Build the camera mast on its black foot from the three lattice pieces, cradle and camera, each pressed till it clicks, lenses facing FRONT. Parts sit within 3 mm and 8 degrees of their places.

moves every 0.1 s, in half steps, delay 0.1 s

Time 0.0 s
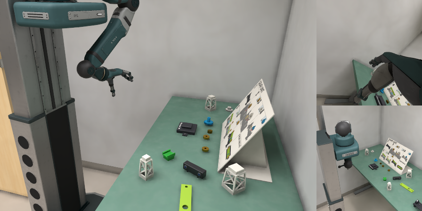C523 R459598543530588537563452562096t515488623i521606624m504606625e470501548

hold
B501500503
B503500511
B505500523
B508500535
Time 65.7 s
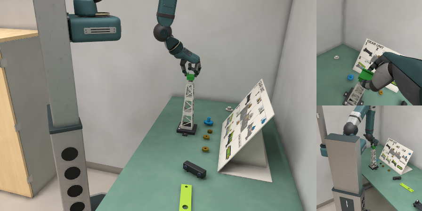C523 R541576523510593534596500471016t515526624i515569625m506545563e511439511

R497512501
R500510500
R500510500
R500512500
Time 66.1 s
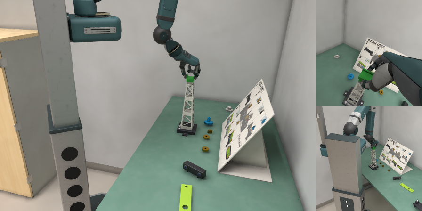C523 R541578523510594534596499472016t515526624i515569625m506545563e513442512

R500514500
R500514500
R500512500
R500508500
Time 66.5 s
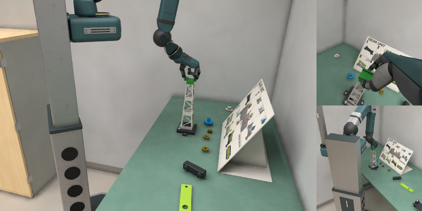C523 R541581523511594534596499472016t515526624i515569625m506545563e515445512

hold
R500506500
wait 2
R500500500
R500496500
hold
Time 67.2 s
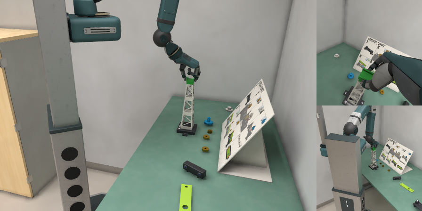C523 R541581523511594534596499472016t515526624i515569625m506545563e515445512

hold
R500500500t501513497i502486497
R500502500t500504499i500495499
Rt500499500i500501500
Rt500497500i500503500
Rt500495500i500505500
Rt500491500i500509500m500499505
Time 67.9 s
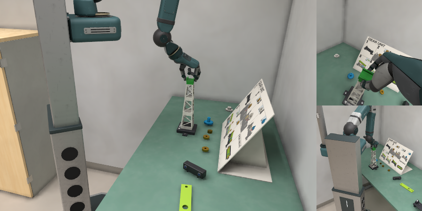C523 R541581523510594534596499472019t515524624i515571625m506545563e515445512

Ri500506500m500500506
Rt500495500m500501507
R500492500499500502500t500503500i500499500m500500507
R502472497496498502500t501509500i501493500
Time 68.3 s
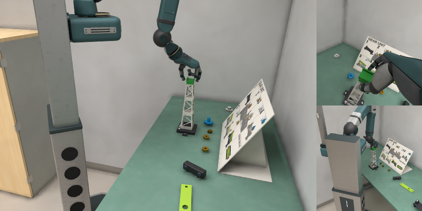C523 R541581523510594534596500472031t515516624i515578625m506544569e515445512

R506454485491494504500t500501500i500499500
R517452459482490508500t501507499i501493499
R527468435473486514500t500499500i499500500m500500501
R531494419469482517500
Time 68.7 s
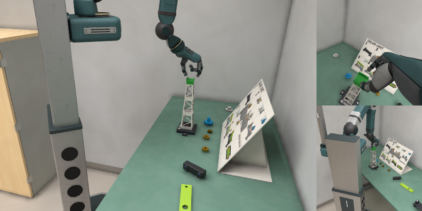C523 R542574520506596528597501475024t515520624i515574625m506544574e509436508

R530518409470480520500
R525536406472480521500
R521544405474478520500
R513550406476476521500
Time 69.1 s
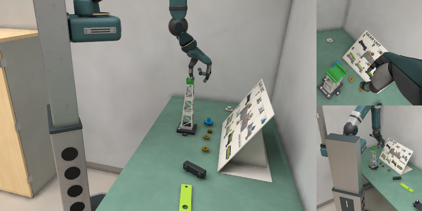C523 R547576502491599507599510487023t515521624i515574625m507544574e508434498

R508554407478474522500
R504558410482474522500
R500560412484472523500
R497562415487472522500
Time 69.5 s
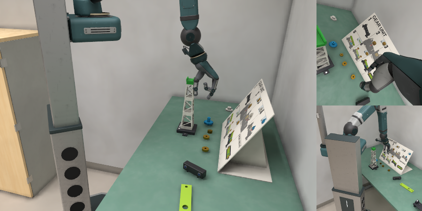C523 R548587483475596489597525503024t515520624i515574625m507544574e513443488

R494564415488470521500
R491568421491468520500
R487570423492468521500
R483570425497468521500
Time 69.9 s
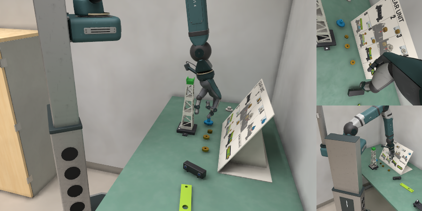C523 R547600465464590475589541520024t515520624i515574625m507544574e517456477

R481572429498468520500
R480574435501466519500
R482576441501466519500
R482572448503468515500
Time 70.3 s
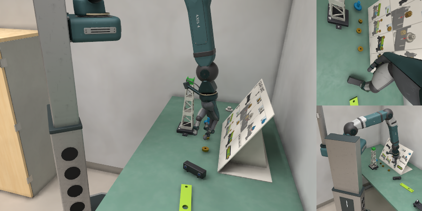C523 R543615451458584464575554539024t515520624i515574625m507544574e518472467

R483566458504470514500
R487556471505474512500
R491542483503480506500
R496522491501490503500
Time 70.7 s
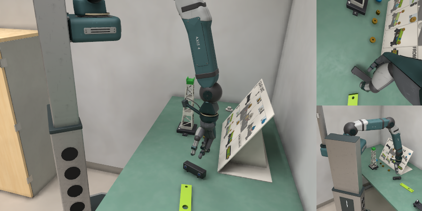C523 R539629441457580458558560555024t515520624i515574625m507544574e517488461

R499508497
hold
hold
hold
